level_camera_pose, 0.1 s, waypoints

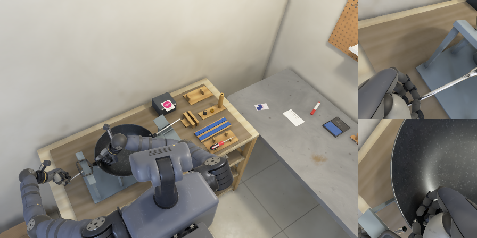R -383 1301 755, -79 50 -34, 28 80 52, 5, tips 18 33 107, 18 61 108, 7 44 74, -10 40 66, -21 39 59. L -528 1394 686, 71 67 -21, 14 -44 -89, 0, tips 16 -39 105, 19 -53 107, 7 -45 63, -10 -43 56, -22 -41 51. Base. Camera 1478, 1 78 62, 100 -2 0
R404825439421550466528580552005t500500500i500500500m500500500r500500500l500500500 L368848421571567479514456411000t500500500i500500500m500500500r500500500l500500500 B500500500

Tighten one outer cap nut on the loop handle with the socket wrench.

R404825439421550465528581552005t501500500i500499499r500500499l500500499 L370847422572564476513452413001t505474478i507527473r500500499l501501501 B500500501
